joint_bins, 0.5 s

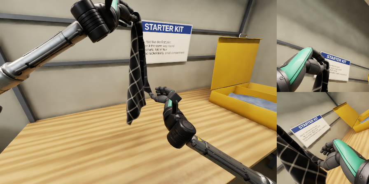R joints 57 35 -55 121 -23 -64 145, 593 -28 1133, 74 67 -3, 65 -72 25, 26, tips 15 26 125, 21 67 126, 4 68 125, -13 68 121, -28 70 109. L joints 109 39 -64 101 14 -55 114, 619 62 1428, 80 -59 -13, -50 -51 -70, 0, tips 15 -42 123, 21 -57 125, 4 -57 125, -13 -53 121, -28 -55 109. Torso joints 225. Base. Head 5 14. Camera 162 8 1312, 92 8 -38, 9 -100 -1

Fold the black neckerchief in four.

136 107 125 102 124 134 126 57 128 130 128 128 126 128 128 126 128 128 126 128 128 126 128 128 128 128 128 128 128 128 0 128 128 128 128 128 128 128 128 128 128 128 128 128 128 128 128 128 128 128 128 128
